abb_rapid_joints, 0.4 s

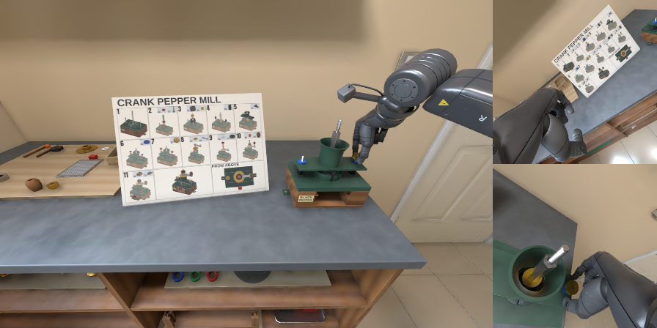R joints 133 45 -99 79 -100 82 -133, 649 -305 133, -3 -2 -100, 97 -25 -2, 22, tips 16 21 124, 15 72 126, 7 44 67, -10 42 58, -22 41 52. L joints 163 65 -80 106 108 -115 46, 344 316 303, 0 0 -100, -100 -1 0, 18, tips 17 -24 106, 17 -70 108, 6 -44 74, -10 -40 66, -21 -39 59. Torso joints 132. Base. Head 0 17. Camera 217 0 365, 85 0 -52, 0 -100 0
T_ROB_R: MoveAbsJ [132.7,44.8,-99.2,79.0,-99.9,81.7,-132.7], vmax, fine, tool0;
T_ROB_R: g_MoveTo 22.2;
T_ROB_R: Set_thumb [15.7,20.6,124.3];
T_ROB_R: Set_index [15.4,71.8,125.7];
T_ROB_R: Set_middle [6.7,43.8,66.9];
T_ROB_R: Set_ring [-10.2,41.6,58.4];
T_ROB_R: Set_little [-22.2,41.0,51.7];
T_ROB_L: MoveAbsJ [163.1,65.2,-80.1,106.2,108.5,-115.4,46.5], vmax, fine, tool0;
T_ROB_L: g_MoveTo 17.7;
T_ROB_L: Set_thumb [16.9,-24.1,106.4];
T_ROB_L: Set_index [17.1,-69.9,108.1];
T_ROB_L: Set_middle [6.5,-43.8,73.7];
T_ROB_L: Set_ring [-9.9,-40.2,66.2];
T_ROB_L: Set_little [-21.1,-38.9,59.5];
Set_torso [131.9];
Set_base [0.0,0.0,0.0];
Set_head [-0.1,17.0];

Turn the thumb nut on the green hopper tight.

T_ROB_R: MoveAbsJ [133.4,47.3,-98.8,83.7,-100.4,81.7,-130.0], vmax, fine, tool0;
T_ROB_R: g_MoveTo 23.3;
T_ROB_R: Set_thumb [15.8,19.5,124.3];
T_ROB_R: Set_index [15.4,72.7,125.7];
T_ROB_R: Set_middle [6.2,43.3,72.8];
T_ROB_R: Set_ring [-10.1,40.5,65.5];
T_ROB_R: Set_little [-21.0,39.6,58.5];
T_ROB_L: MoveAbsJ [163.1,65.2,-80.1,106.3,108.5,-115.4,46.5], vmax, fine, tool0;
T_ROB_L: g_MoveTo 18.0;
T_ROB_L: Set_middle [6.5,-43.9,73.4];
T_ROB_L: Set_ring [-10.0,-40.3,65.6];
T_ROB_L: Set_little [-20.7,-38.8,59.5];
Set_base [-0.1,0.0,0.0];
Set_head [0.0,17.2];
